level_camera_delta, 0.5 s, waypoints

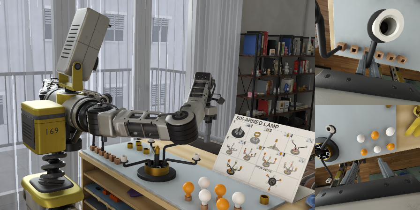R 167 346 1230, 0 100 0, 64 0 -77, 60. L -265 514 1730, -3 100 -3, 63 -1 -78, 11. Base. Camera 613, 1 18 98, 100 -3 0

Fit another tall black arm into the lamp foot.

R500500500 L520453480501479500489 B500500500
